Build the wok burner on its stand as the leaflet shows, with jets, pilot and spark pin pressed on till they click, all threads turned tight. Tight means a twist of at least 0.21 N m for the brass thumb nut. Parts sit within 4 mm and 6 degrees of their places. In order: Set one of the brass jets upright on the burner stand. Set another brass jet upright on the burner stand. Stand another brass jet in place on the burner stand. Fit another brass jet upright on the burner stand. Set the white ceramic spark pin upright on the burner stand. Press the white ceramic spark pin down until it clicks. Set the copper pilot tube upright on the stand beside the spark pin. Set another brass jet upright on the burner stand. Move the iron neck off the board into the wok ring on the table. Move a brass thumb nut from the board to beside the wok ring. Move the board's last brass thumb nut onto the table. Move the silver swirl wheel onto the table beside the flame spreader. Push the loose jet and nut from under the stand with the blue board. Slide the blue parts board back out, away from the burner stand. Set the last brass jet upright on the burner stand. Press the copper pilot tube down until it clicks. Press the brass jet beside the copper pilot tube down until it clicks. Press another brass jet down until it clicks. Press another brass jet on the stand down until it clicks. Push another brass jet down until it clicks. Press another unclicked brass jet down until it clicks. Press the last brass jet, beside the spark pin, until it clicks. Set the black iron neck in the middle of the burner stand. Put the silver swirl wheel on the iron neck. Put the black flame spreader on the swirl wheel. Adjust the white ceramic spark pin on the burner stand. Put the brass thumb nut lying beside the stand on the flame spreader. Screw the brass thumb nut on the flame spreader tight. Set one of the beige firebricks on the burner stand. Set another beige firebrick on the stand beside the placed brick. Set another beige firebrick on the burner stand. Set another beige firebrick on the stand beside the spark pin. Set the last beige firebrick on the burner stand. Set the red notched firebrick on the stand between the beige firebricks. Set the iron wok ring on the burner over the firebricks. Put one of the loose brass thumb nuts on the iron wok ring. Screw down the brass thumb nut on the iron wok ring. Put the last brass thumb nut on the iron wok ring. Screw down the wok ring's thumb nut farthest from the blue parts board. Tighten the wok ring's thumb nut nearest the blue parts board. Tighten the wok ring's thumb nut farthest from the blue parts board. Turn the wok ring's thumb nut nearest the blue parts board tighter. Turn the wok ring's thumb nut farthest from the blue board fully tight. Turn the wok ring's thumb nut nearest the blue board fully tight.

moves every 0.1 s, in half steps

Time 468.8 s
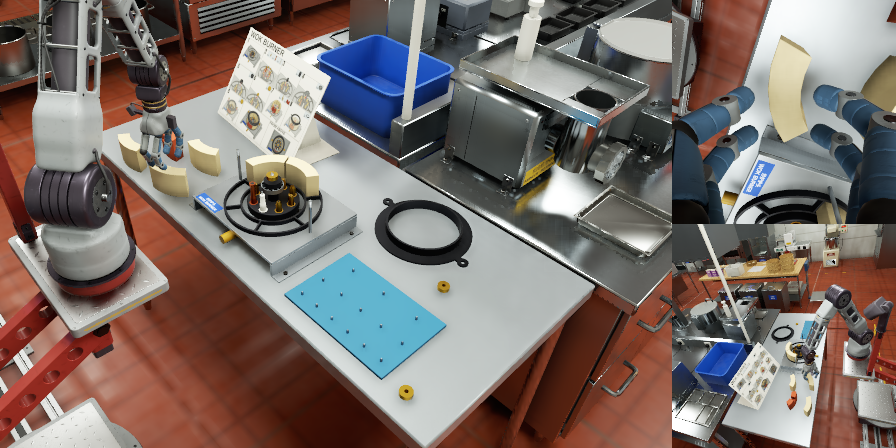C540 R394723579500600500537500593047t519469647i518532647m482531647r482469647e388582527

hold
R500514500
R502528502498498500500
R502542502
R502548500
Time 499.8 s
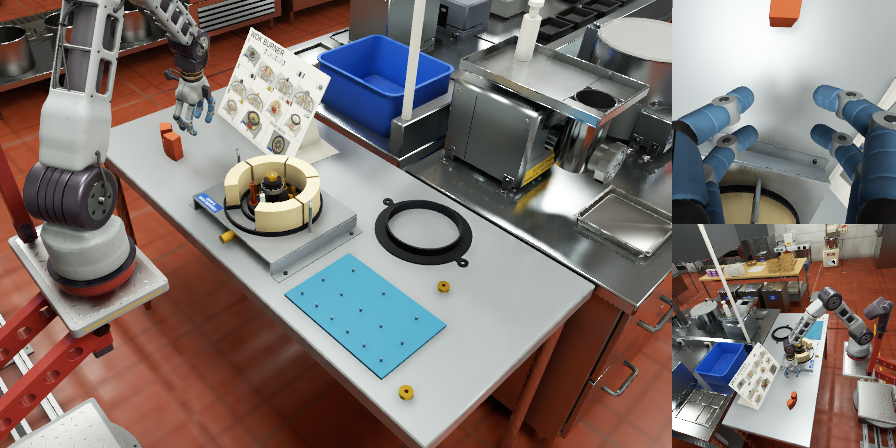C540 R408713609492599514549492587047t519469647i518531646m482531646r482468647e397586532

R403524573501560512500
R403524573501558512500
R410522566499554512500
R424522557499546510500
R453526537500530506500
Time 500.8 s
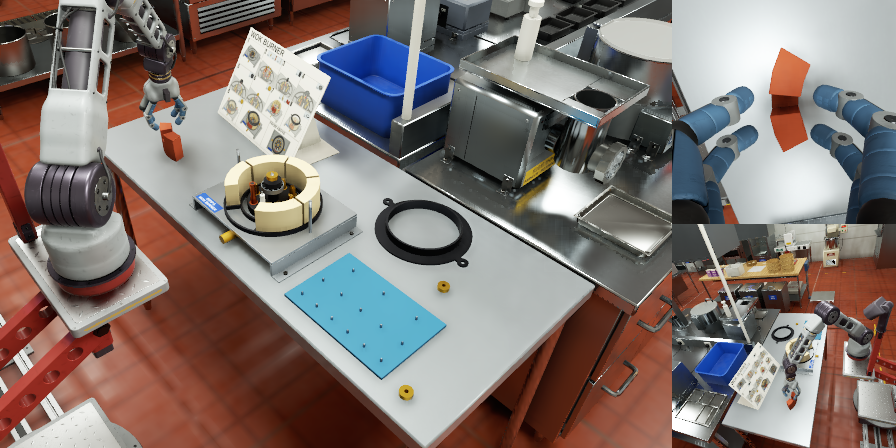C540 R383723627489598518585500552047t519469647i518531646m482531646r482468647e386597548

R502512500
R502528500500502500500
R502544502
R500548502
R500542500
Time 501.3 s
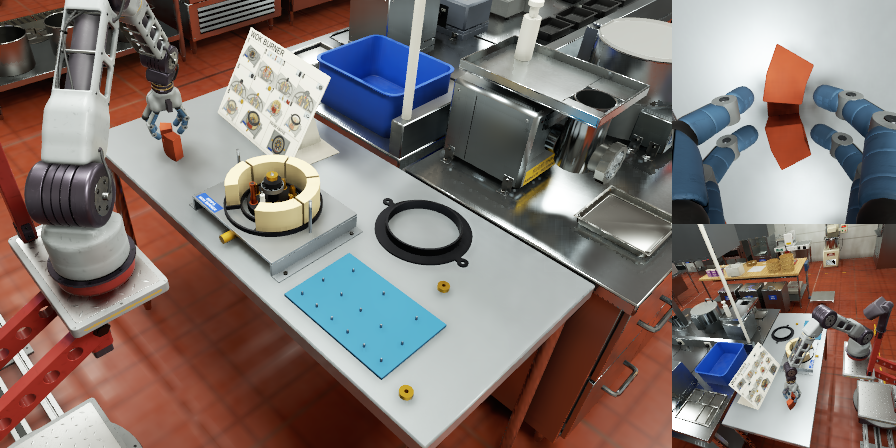C540 R383732627489598518586500551047t519469647i518531646m482531646r482468647e386601552

R500530500
R500516500
R500506500
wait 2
Rt500502500i500499500m500499500r500502500
Rt500505500i500495500m500495500r500505500
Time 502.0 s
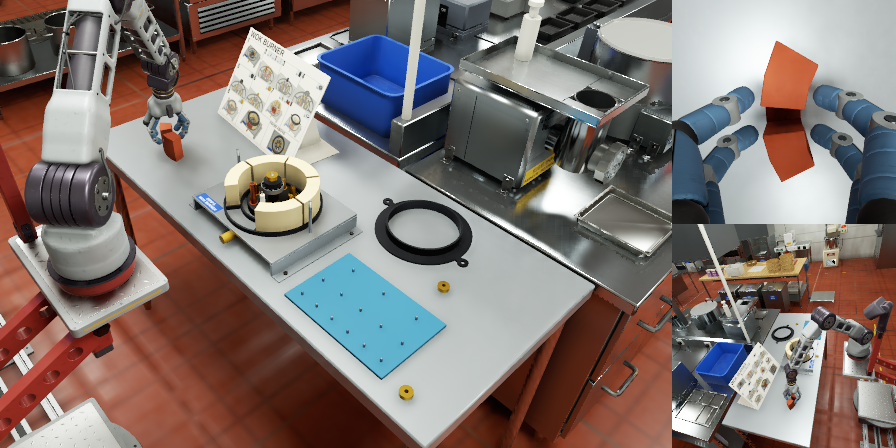C540 R383735627489598518586500551045t519470647i518531646m482531646r482469647e386604554

Rt500509500i500492500m500492500r500509500
Rt500505500i500489500m500490500r500510500
Rt500505500i500496500m500495500r500505500
Rt500501500i500499500m500499500r500501500
Rt500520493i500475490m500475490r500526489
Rt500535482i500454473m500454473r500546472
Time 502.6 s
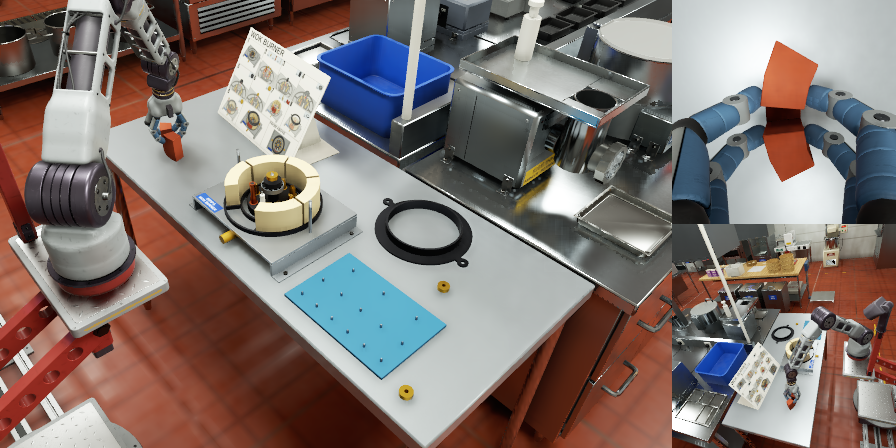C540 R383735627489598518586500551029t519478647i518523646m482523646r482478646e386604554

Rt500541475i500447462m500446461r500553461
Rt499537478i500450466m500449466r500549466
Rt499535480i500452469m500451468r500547469
Rt499533481i500453470m500453470r500545471
Rt500533482i500453471m500453471r500545472
R500496500r500544472
R502482500
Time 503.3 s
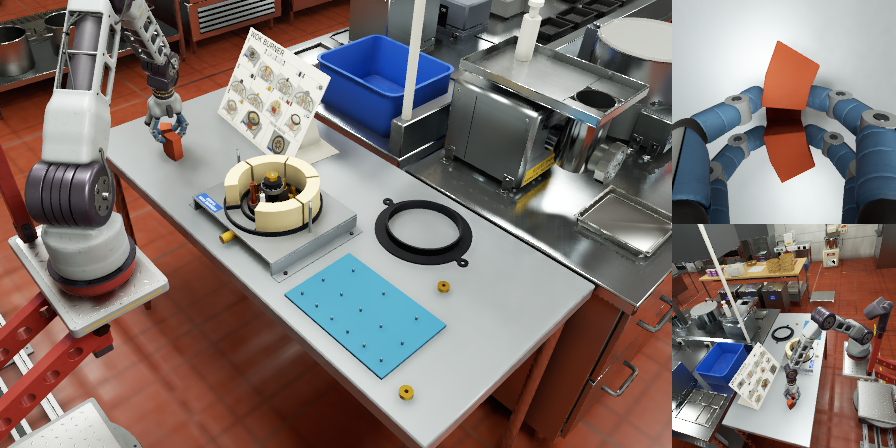C540 R383735627489598518586500551028t519479646i518523646m482523646r482479645e386604554

R504462498
R511432485
R522408466502498500500
R536398447502496500500
R547404433500494500500
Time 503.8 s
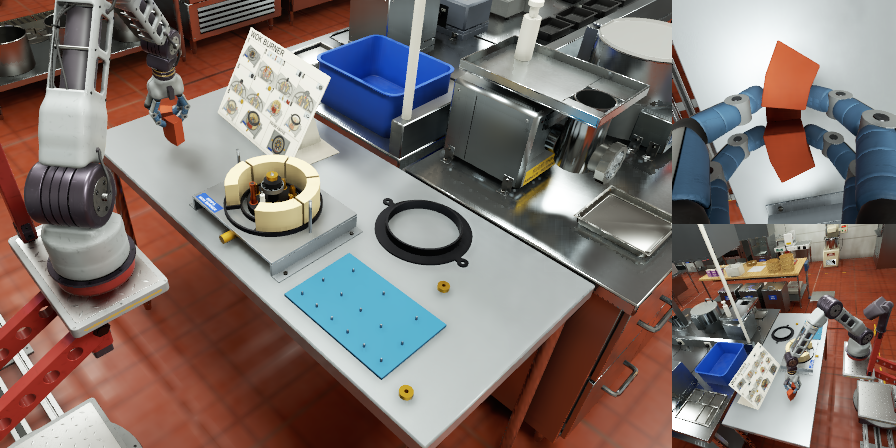C540 R389714619489598519585499553028t519479646i518523646m482523646r482479645e388592541

R557412424498494500500
R560420418498494500500
R564436411500494500500
R565450403500494500500
R569470395498494498500t499532483i500454472m500454472r500544474
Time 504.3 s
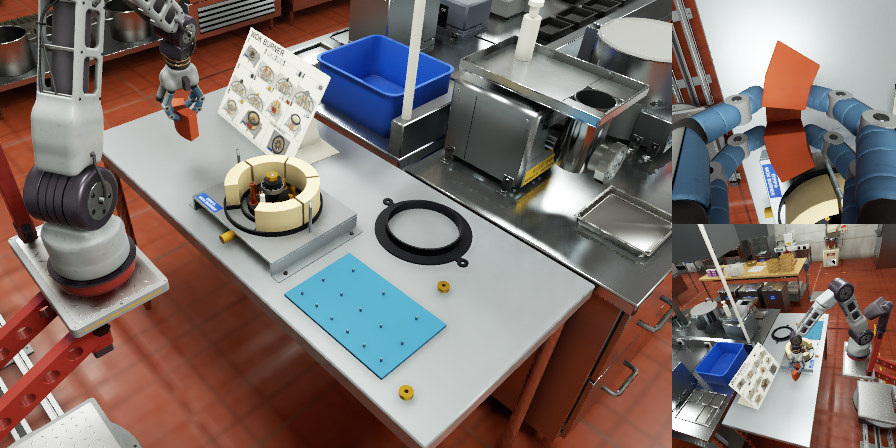C540 R404698598488598518582499557028t519479646i518523646m482523646r482479645e393577517

R569484391498492498500
R569494391500492500500
R571498393500494500500
R573498393498494498500
R573498393498492498500
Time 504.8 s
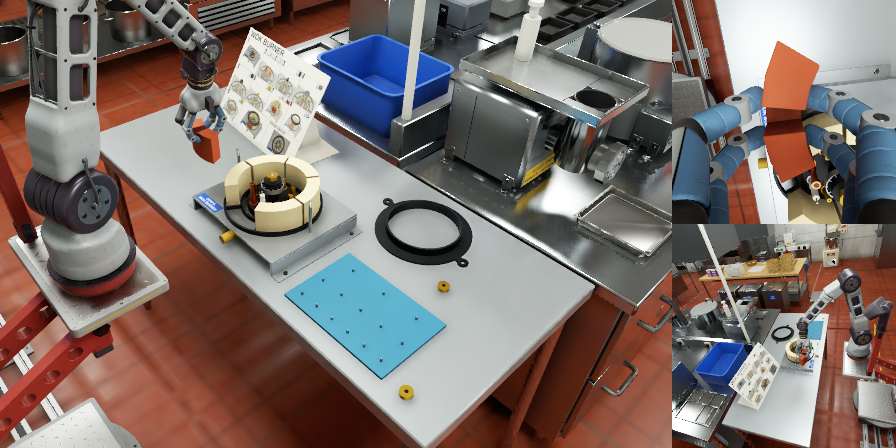C540 R425696567487598517578499563028t519479646i518523646m482523646r482479646e395572499

R575498393500492498500
R575500393500492500500
R573498393498492500500
R571504397498494498500
R558524416498494498500
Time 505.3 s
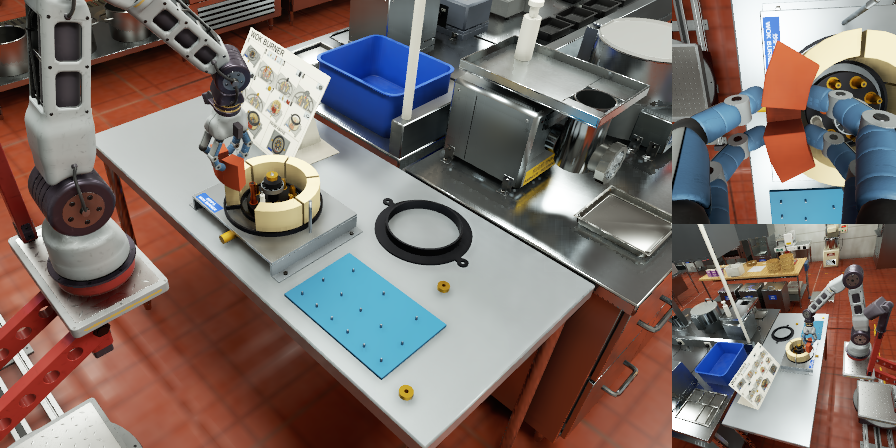C540 R443697539487598517574499568028t519479646i518523646m482523646r482479645e398570488

R544552441
R526574470
R511582491
R502568500
R500546500
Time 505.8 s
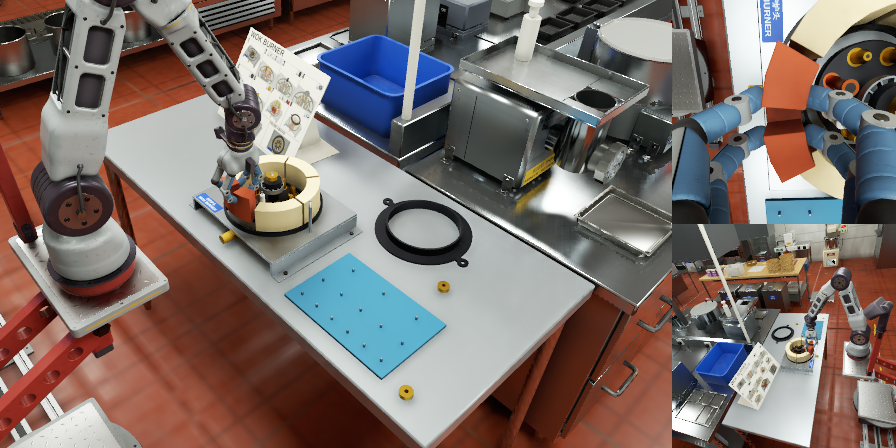C540 R448715533486598515573499569028t519479646i518523646m482523646r482479646e413575495

R500522500
hold
hold
hold
R504504504
R506510506500498500500
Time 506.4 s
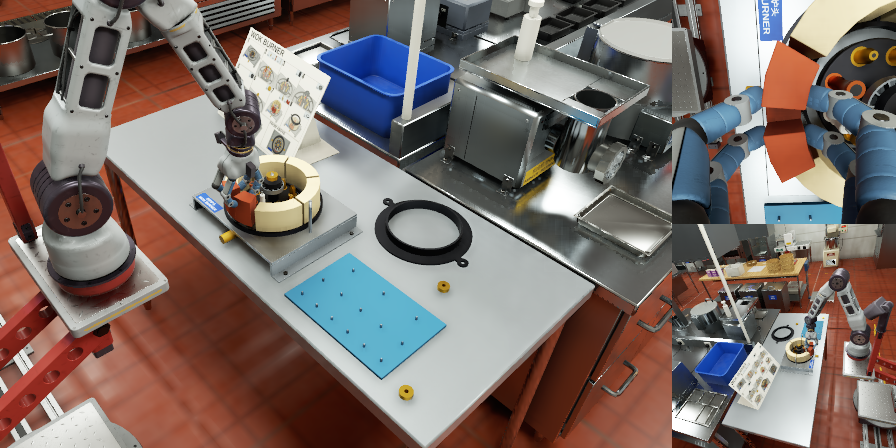C540 R448718534487598515573499569028t519479646i518523646m482523646r482479646e416576497

R506514506
R502512502
R500516500
R498514498
R500508498
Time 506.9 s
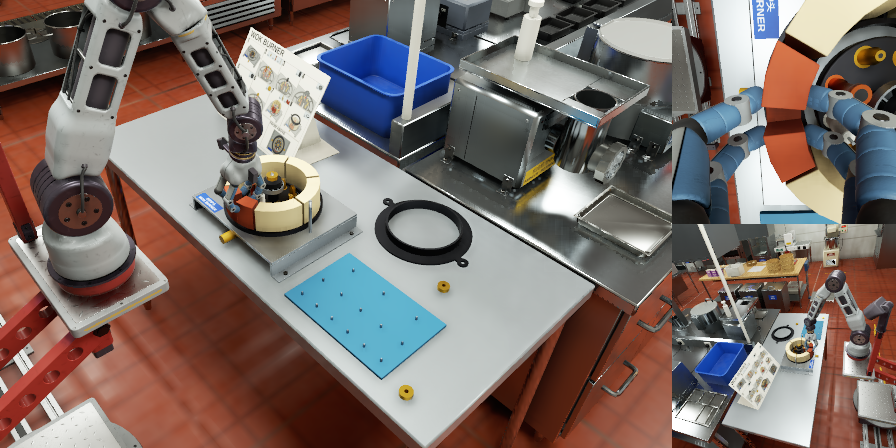C540 R449723534486598515572499569028t519479646i518523646m482523646r482479646e420579500

hold
R500498500
hold
R500500500t499525489i500463481m500463481r500535483
R500500500t500509497i500486496m500486496r500513496
Rt500499500i500500501m500500501r500500501
Rr500499500
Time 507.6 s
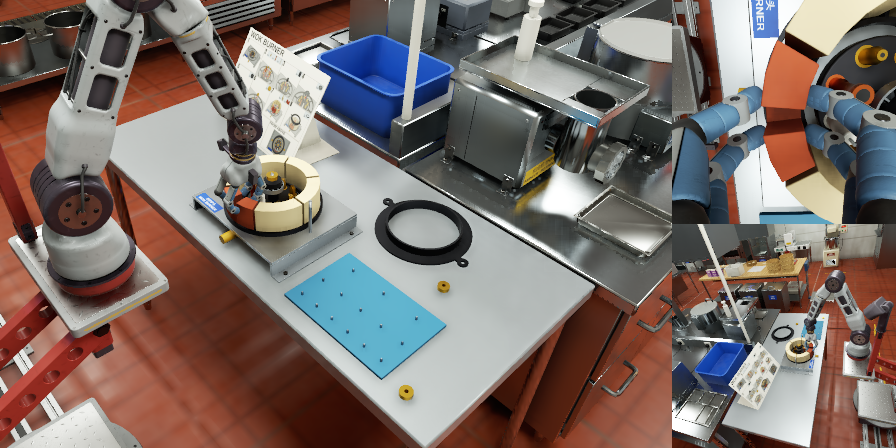C540 R449723534487598515572499569031t519477646i518524647m482525647r482478646e420579500

Ri500500499m500500499
Rt500500499i500500499m500500499r500500499
Rt500499499i500502499m500502499r500499499
hold
Rt500499500r500499500
Ri500502500
R500498500
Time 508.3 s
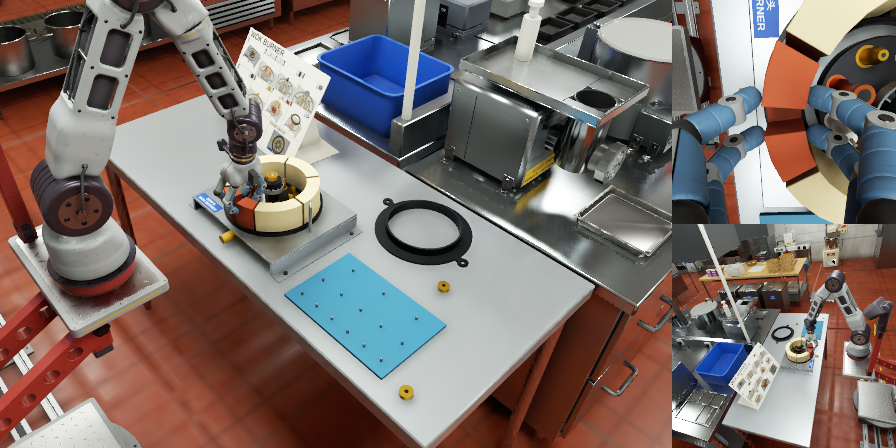C540 R449723534486598515572499569035t519475646i518526646m482527646r482476646e420579500

R500484500
R502464500m500499500
R506438502498504500500
R516424501496512502500i500499500
R546446503492538505500r500499500
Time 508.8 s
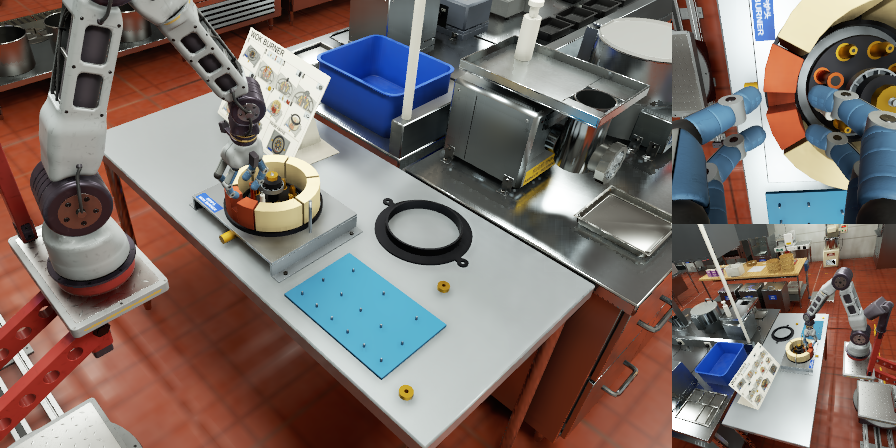C540 R451710534487598514577501564036t519475646i518527646m482526646r482475646e412575495

R581480506488564507500t500499501i500499501r500498501
R599498509486578507500t500498501i500500501
R601500507486580507500m500500501
R603500507486582507500r500499500
R603502507488582505500
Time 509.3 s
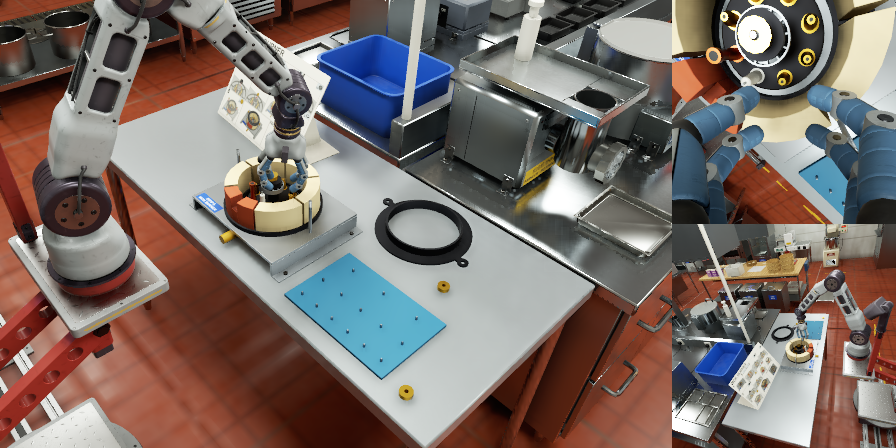C540 R478709536489599511599511497038t519473647i518527647m482527647r482473647e424580498

R603502509488582505500t499500500
R601502511488582505500
R603506511488582503500
R603512511490582503500
R603520511490582503500
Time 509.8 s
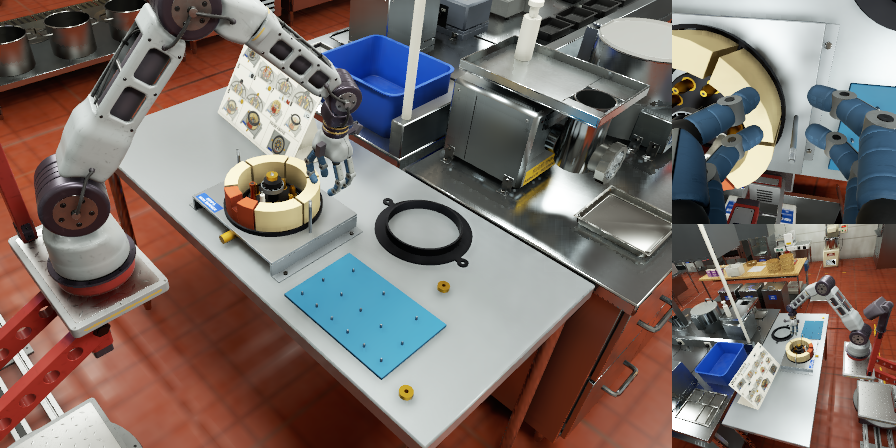C540 R505710539492599508569511428037t518473647i518527647m482527647r482473646e440591502

R601524507490584503500
R599530505490584501500
R598536503492582501500
R598542503492582499500
R599546505492582499500
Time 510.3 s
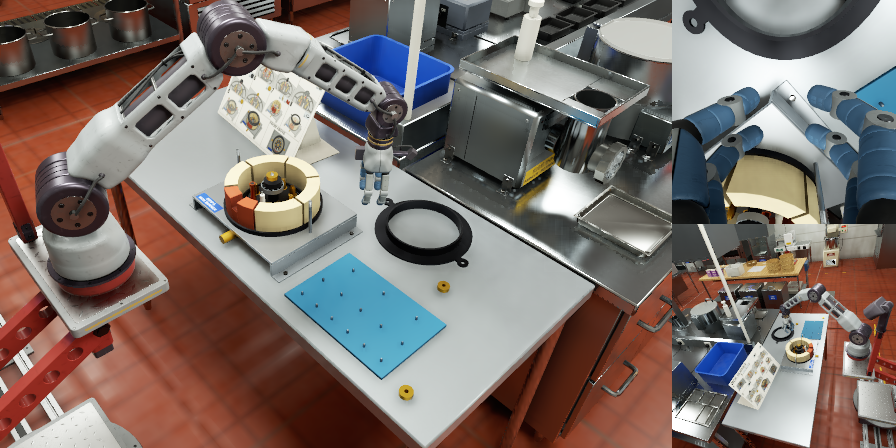C540 R532720541496600504499504400037t518473647i518527647m482527647r482473646e458608506

R599546507492582499500
R599546507494582498500
R597544507496580498500
R593542508496576496500
R581542506496566496500
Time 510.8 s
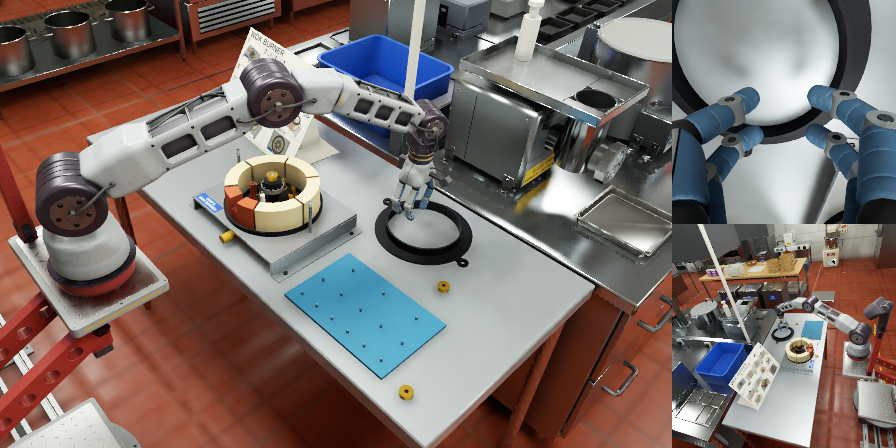C540 R558731543498600501433500426037t518473647i518527647m482527647r482473646e474637509

R565540507498554496500
R540538503498532498500
R516534501500514498500
R504520500500504498500
hold
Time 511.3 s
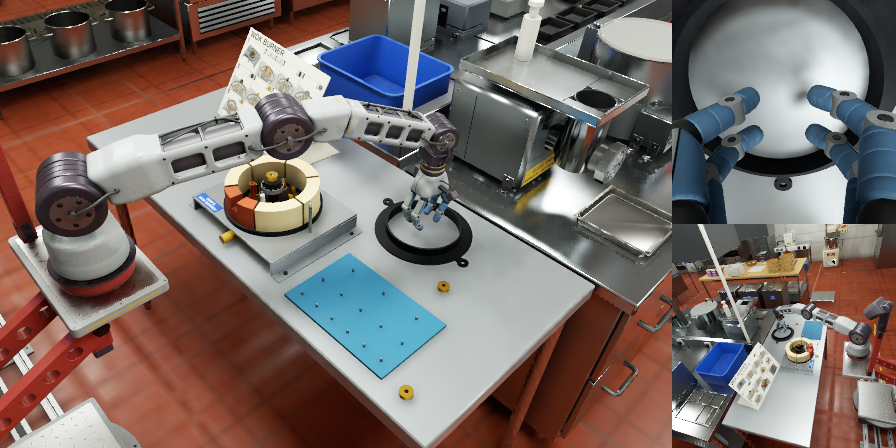C540 R565739543500600500419500441037t518473647i518527647m482527647r482473646e479656511

hold
R500500502
hold
hold
R504510500t500498500i500502500m500502500r500499500
R506520502t500495500i500505500m500505500r500495500
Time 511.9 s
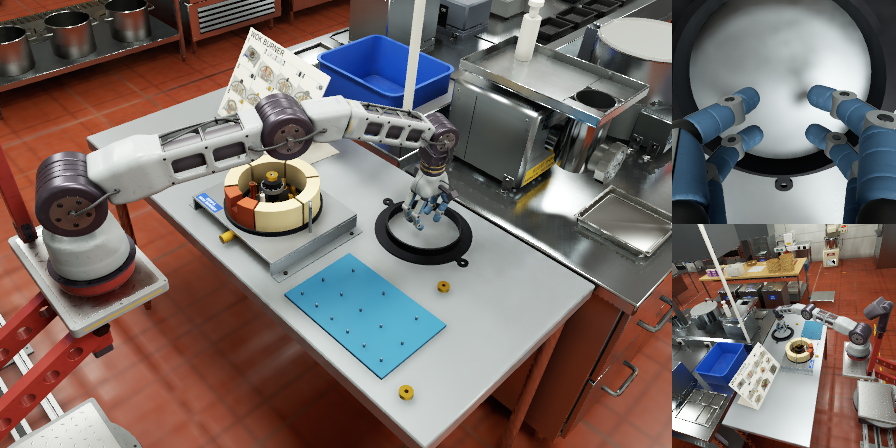C540 R566740543500600500419500441038t518473647i518527647m482527647r482473646e479657511

R504530502t500492500i500508500m500509500r500492500
R502530500t500490500i500511500m500511500r500489500
R500530500t500489500i500512500m500512500r500488500
R500522500t500488500i500512500m500512500r500488500
R500512500t500488500i500512500m500512500r500488500
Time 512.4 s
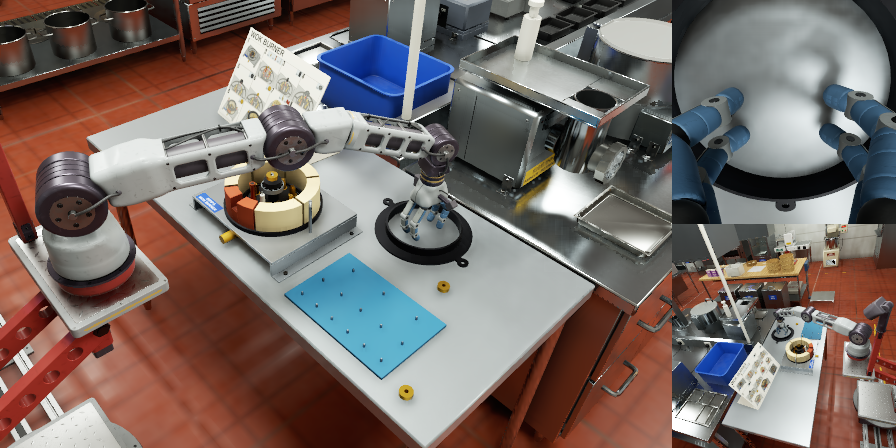C540 R566747543500600500419500441067t518458647i518541647m482541647r482459647e480663511

Rt500489500i500512500m500512500r500488500
Rt500489500i500513500m500512500r500488500
Rt500489500i500514499m500512499r500488500
Rt500489500i500516499m500512499r500488500
Rt500490500i500510500m500510500r500490500
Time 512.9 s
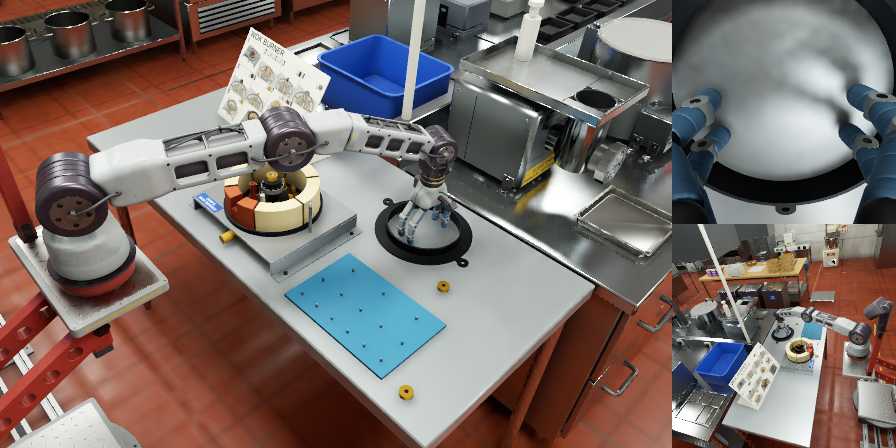C540 R566748543500600500419500441104t518441647i518561647m482559647r482441647e480664511

Rt500489499i500510499m500512499r500489499
Rt500479493i500517494m500520494r500480494
Rt500472486i500528487m500529487r500470487
Rt500473484i500531484m500531484r500469484
Rt501481486i500522486m500522486r500478486
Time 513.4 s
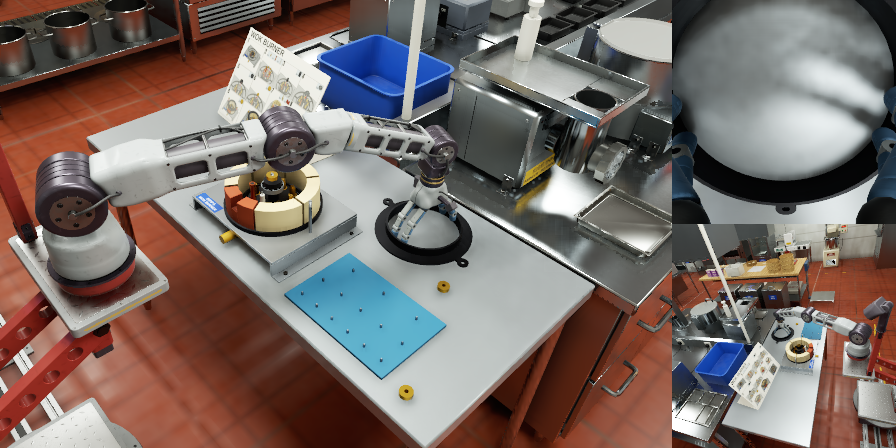C540 R566748543500600500419500441126t518414638i518584640m482584640r482415640e480664511

Ri500518488m500518488
Rt501482487i500521484m500522484r500480485
Rt501480485i500525481m500525481r500478483
Rt501478483i500528478m500528478r500476480
Rt501475480i500531475m500531474r500473477
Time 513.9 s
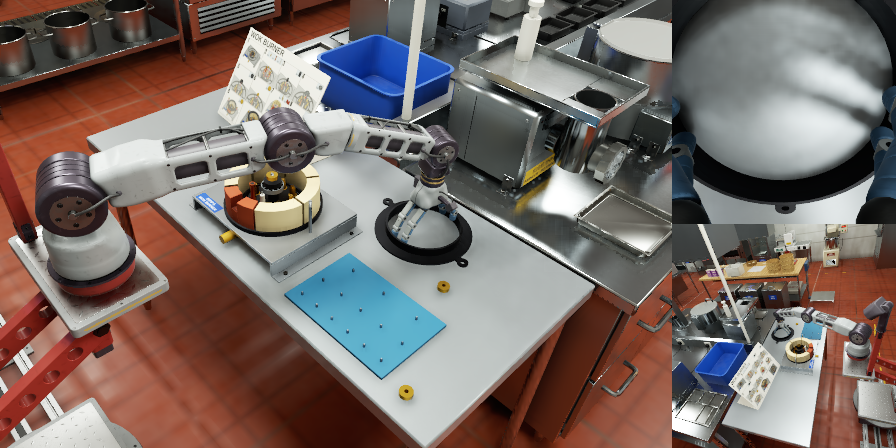C540 R566748543499600500419500441126t518414636i518584641m482584641r482414640e480664511

R502494502t501473478i500534471m500534470r500471474
R500488502t501470475i500536465m500537465r500468470
R500480502t501469473i500539461m500540460r500466466
R502474502t501467470i500542456m500542456r500464462
R504474500t501466468i500544451m500543454r500462458
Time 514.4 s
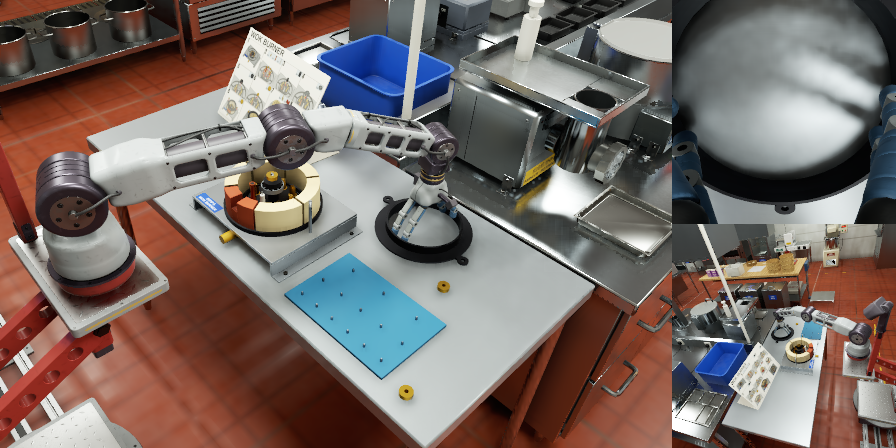C540 R566746544500600500419500441126t518413636i518583643m482583643r482414641e480662511

R502484500t502465467i500544452
Rt502465466m500544453
Rt502464464r500463459
Rt502463463m500544452r500463460
Rt502463463r500464461
Rt502463463m500545451r500465462
Rt502463463m500546451r500465463
Rm500546449r500466463
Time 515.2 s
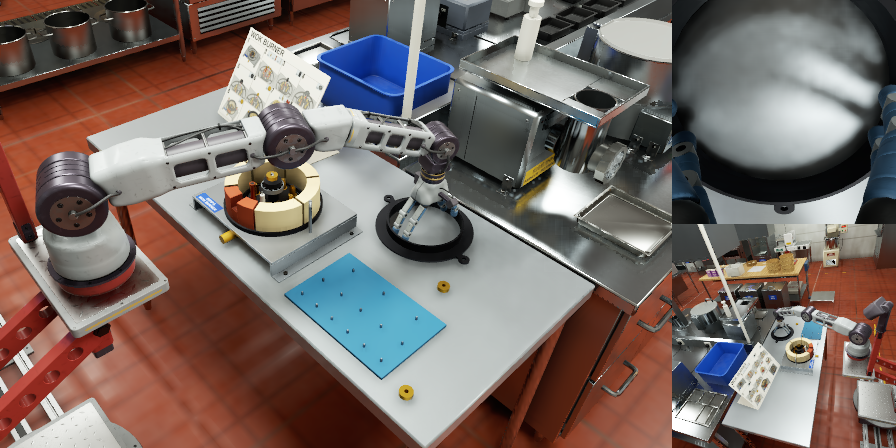C540 R566745544500600500419500441126t518412635i518582643m482582642r482413641e480662511

Rt502463462i500545451r500467464
Rt502463463m500546449r500467465
Rr500467465
Rt503463463i500545451r500468466
Rt503463463r500468467
Rt503463463r500469467
Rt503462463i500545451r500469468
R500486500t503462463i500545450r500470468
R500474500t503462463r500470469
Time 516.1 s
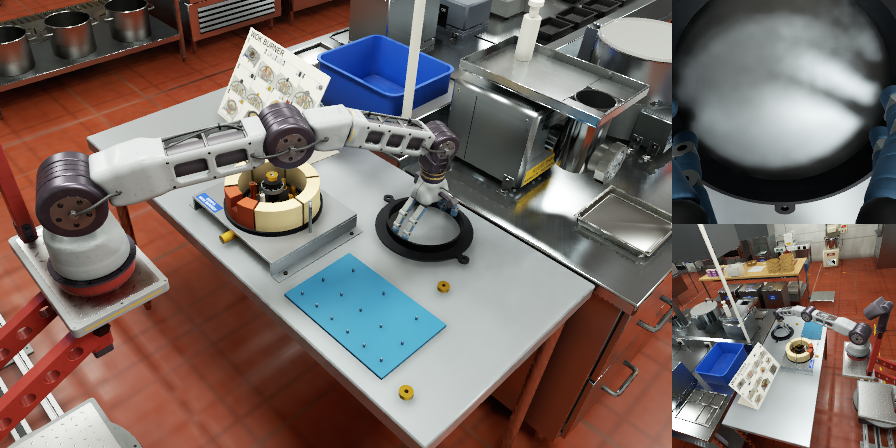C540 R566744544500600500419500441126t518413634i518583642m482583642r482414642e480662511

R496456500500496500500t503462463i500545450r500471469
R484434501500484500500t503462463i500545449r500472470
R470416504500470500500t503462463r500472470
R454400505502456500500t503462463r500473471
R442392506502446500500t503462463m500545449r500473471
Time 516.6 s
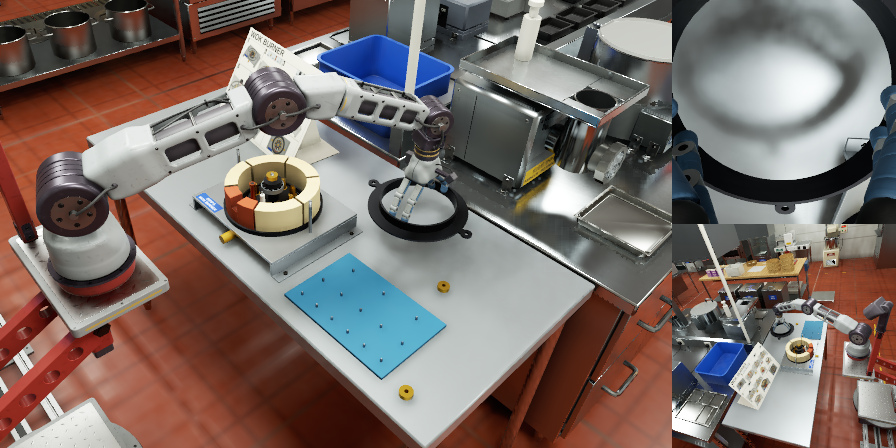C540 R559727544500600501438500422126t518413634i518583642m482583642r482414642e476642511

R436384506500440498500t504462463r500473471
R432388509500436498500t504462463i500545449m500545449r500473471
R427398511500430500500t504462463m500545449r500473471
R421416512500424500500t504462463m500545449r500473471
R416434508500422500500t503462463m500545449r500473471
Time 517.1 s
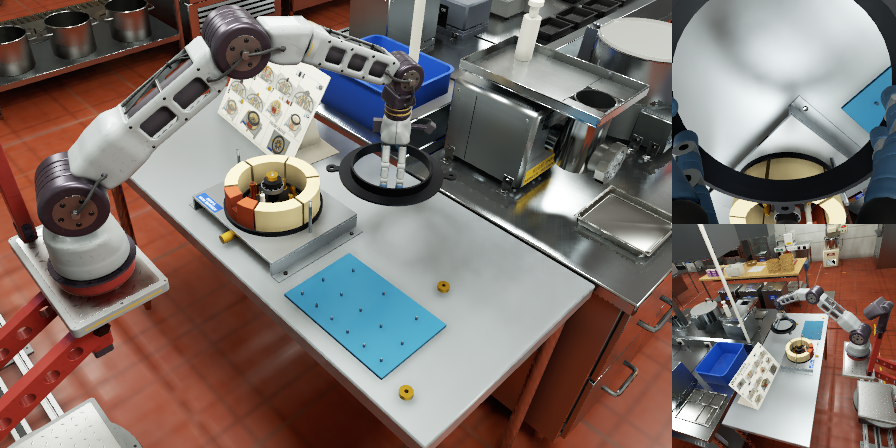C540 R539703547501600501501501400126t518414634i518583642m482583642r482414642e459612509

R412452506500422500500t503462463m500545449r500473471
R412470506500422500500t503462463i500545449m500545449r500473471
R412484504500422500500t503462463m500545449r500473471
R412488506500422500500t503462463m500545449r500473471
R414490508500422500500t503462463m500545449r500473471
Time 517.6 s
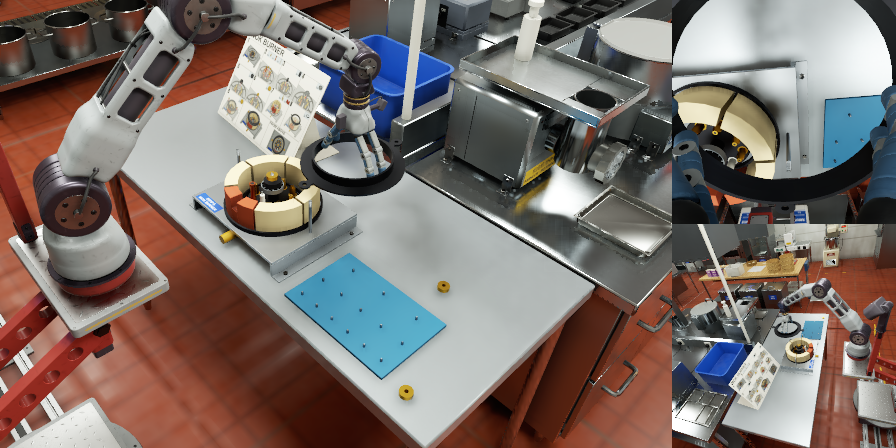C540 R515699548501600501570500428126t518414635i518584642m482584642r482414642e443594507

R414490510500422500500t503462463m500545449r500473471
R414490508500424500500t503462463r500473471
R414490508500424500500t503462463m500545449r500473471
R414490508500422500500t503462463r500473471
R414492508500422500500t503462463m500545449r500473471
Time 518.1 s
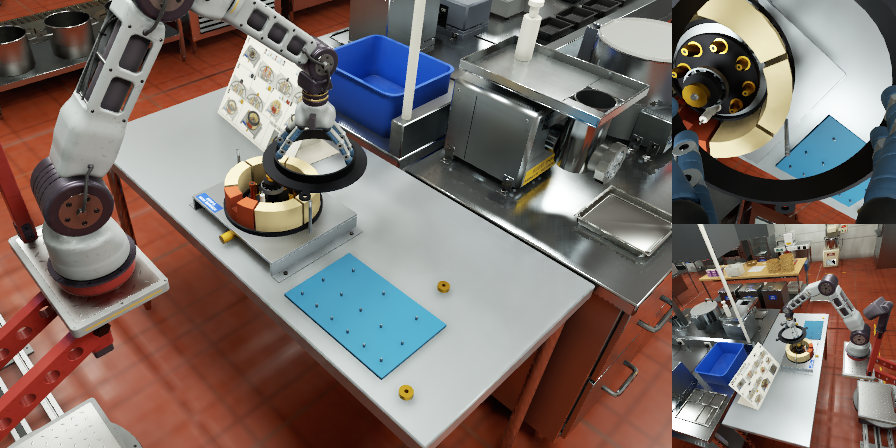C540 R492699551501600501600499497126t518414635i518584642m482584642r482414642e429585506

R414490508500422500500t503462463i500545449r500473471
R414490508500422500500t503462463m500545449r500473471
R420490508500428500500t503462463m500545449r500473471
R430492505500438500500t503462463r500473471
R446492504500452500500t503462463m500545449r500473471
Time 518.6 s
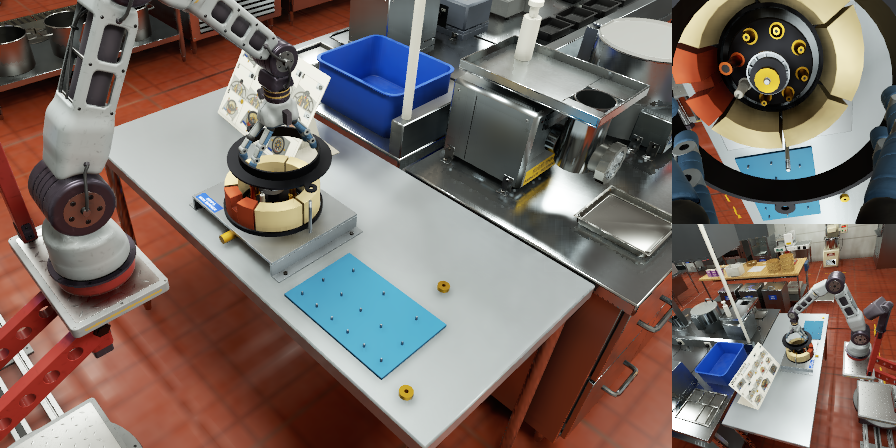C540 R471699552501600502580498560126t518414634i518584642m482584642r482414642e416578503

R464490503500470500500t503462463r500473471
R482492503500484502500t503462463m500545449r500473471
R494492500t503462463r500473471
Rt503462463m500545449r500473471
Rt503462463r500473471
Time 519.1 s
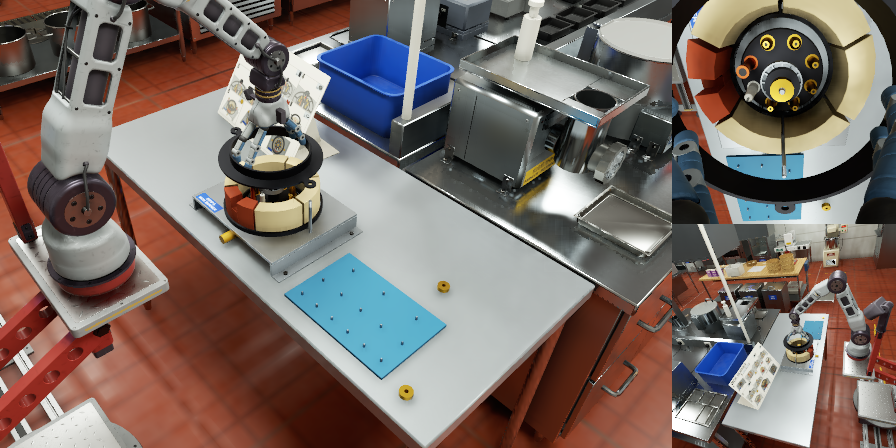C540 R468699553501600502572498569126t519414635i518584642m482584642r482414642e413577503

R500492500t503462463m500545449r500473471
Rt503462463r500473471
Rt503462463m500545449r500473471
Rt503462463i500545449r500473471
Rt503462463m500545449r500473471
Rt503462463r500473471
Rt503462463m500545449r500473471
Rt503462463r500473471
Rt503462463m500545449r500473471
Rt503462463r500473471
Rt503462463m500545449r500473471
Rt503462463r500473471
Rt503462463m500545449r500473471
Rt503462463r500473471
Rt503462463m500545449r500473471
Rt503462463r500473471
R500494500t503462463i500545449m500545449r500473471
R500504500498500498500t503462463r500473471
R500516498498498498500t503462463m500545449r500473471
R498528498t503462463r500473471
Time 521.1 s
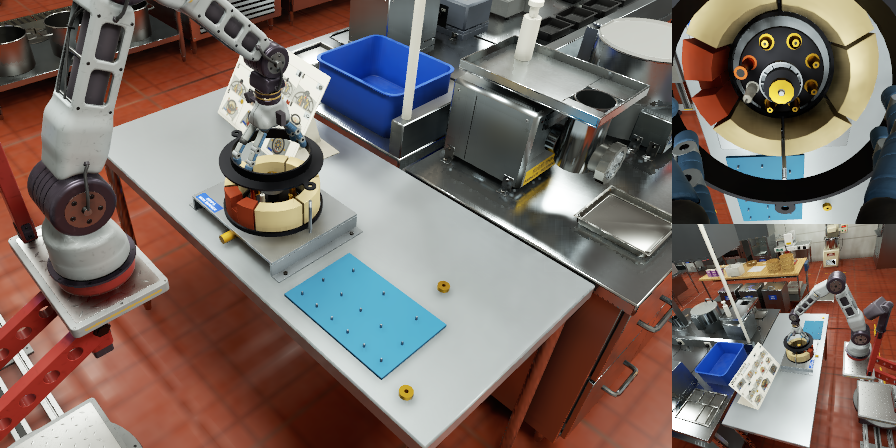C540 R468701553501600501572498569126t519414635i518584642m482584642r482414642e414578504

R498532498498498500500t503462463m500545449r500473471
R500530500t503462463r500473471
R500526500t503462463m500545449r500473471
R500518500t503462463r500473471
R500512500t503462463i500545449m500545449r500473471
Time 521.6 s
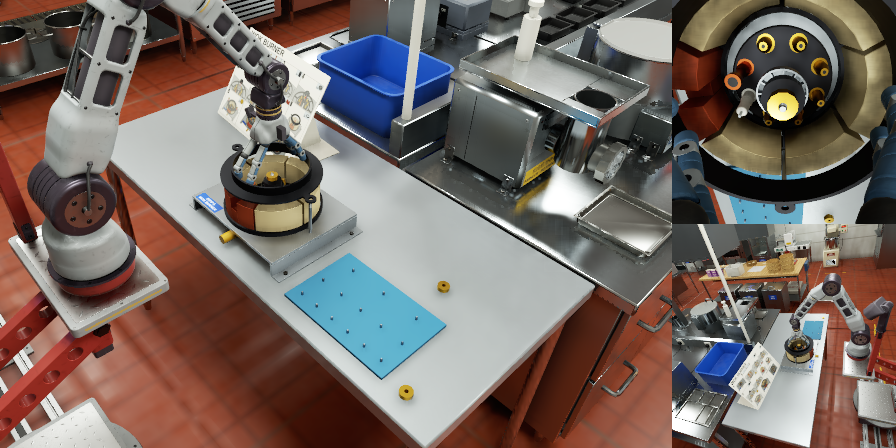C540 R468710553501600500572499570126t519414634i518584642m482584642r482414642e419581508

R500506498t503462463r500473471
R498502498t503462463m500545449r500473471
Rt503461463i500545449r500473471
R500494500m500545449r500473471
R500492500t502461463i500545449r500473471
Rr500473471
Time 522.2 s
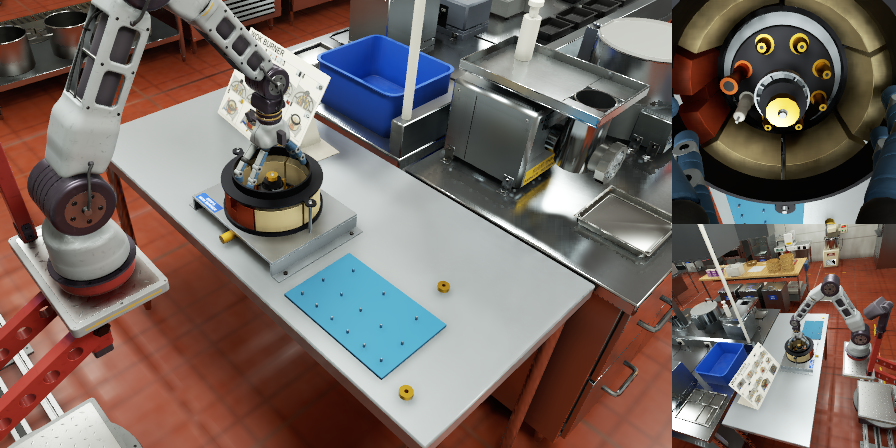C540 R468713553501600501572499570126t519414635i518584642m482584642r482414642e420582509

Rt502462462m500545449r500473471
Rt502462462r500473471
Rt502461463i500545449m500545449r500473471
Rr500473471
Rt502461462r500473471
Rt502461462r500473471
Rt502461462r500473471
Rt502461462r500472471
Rt502461462r500472471
Rt502461462r500472471
Rt502461462r500472471
Rt502461462r500472471
R500496500t502461462r500472471
R500500500t502461462r500472471
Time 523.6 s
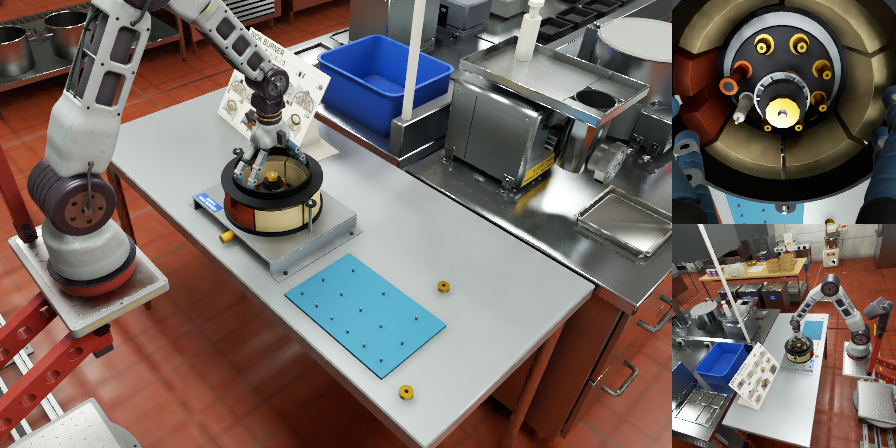C540 R468714553501600501572499570126t519414635i518584642m482584642r482415642e420582510

R500508500t502461462r500472471
R500510498t502461462r500472471
R500508500t502461462r500472471
R500502500t502461462r500472470
R500504500t502461463r500472471
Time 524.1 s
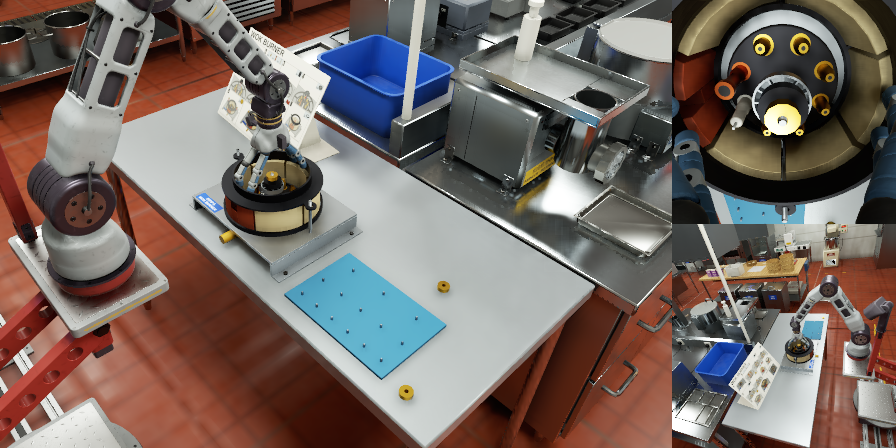C540 R468716553501600500572499570126t519414635i518584642m482584642r482415642e421583511

Rr500472471
Rt502461463r500472471
Rr500473471
Rt502461462r500473471
Rt501461462r500473471
Rt501461463r500472471
Rr500472471
Rt501461462r500472471
Rt501461462r500473471
Rt501461463r500472471
Rr500472471
Rt501461463r500472471
Rt500486493i500517488m500517488r500484487
Rt500492499i500510493m500510493r500491492
Rt500502506i500501499m500501499r500501499
